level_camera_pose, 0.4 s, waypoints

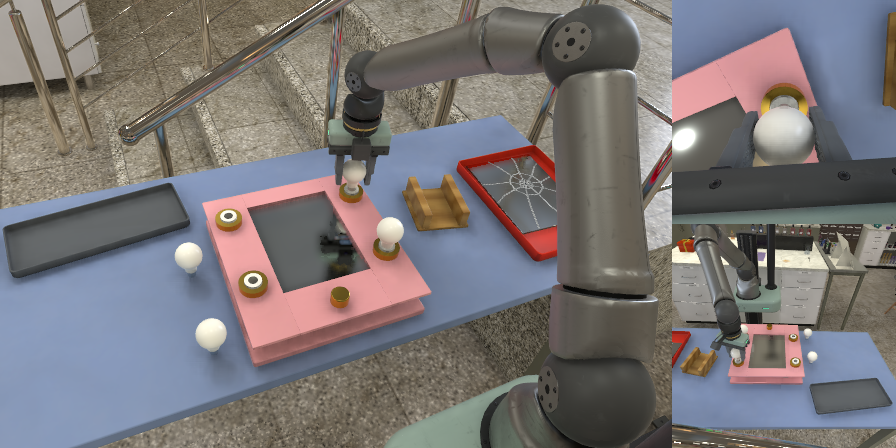R 88 655 778, 0 100 0, 100 0 9, 45. Base. Camera 1626, 6 71 70, 100 -8 0
R522664444500600500600500509045 B500500500

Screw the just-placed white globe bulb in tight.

R522664444500600500565500424042
